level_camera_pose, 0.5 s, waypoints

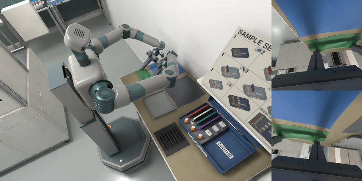R -58 1031 944, -74 59 -33, 41 0 -91, 2. L -127 1031 1096, -74 59 -33, 41 0 -91, 2. Base. Camera 1078, -14 77 63, 98 18 0
R486758486426559467541500409002 L468758524426559467541500409002 B500500500

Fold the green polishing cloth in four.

R487757485427560468541500409036 L468757526427560467541500409036
